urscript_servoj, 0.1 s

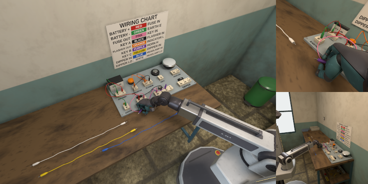R joints -36 93 76 9 -50 12, 575 446 8, -9 29 -95, 90 43 5, 5, tips 18 31 104, 18 65 105, 6 36 87, -8 31 78, -18 32 70. Torso joints 463. Base. Camera 90 646 841, 61 -23 -76, -38 -92 -3
servoj([-0.6256, 1.6178, 0.076, 0.1636, -0.8800, 0.2174])
rq_move(242)
set_thumb([0.018, 0.031, 0.104])
set_index([0.018, 0.065, 0.105])
set_middle([0.006, 0.036, 0.087])
set_ring([-0.008, 0.031, 0.078])
set_little([-0.018, 0.032, 0.070])
set_torso([0.463])
set_base([0.000, 0.000, 0.0000])

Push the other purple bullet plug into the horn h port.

servoj([-0.6266, 1.6120, 0.070, 0.1647, -0.8959, 0.2225])
set_little([-0.018, 0.033, 0.070])
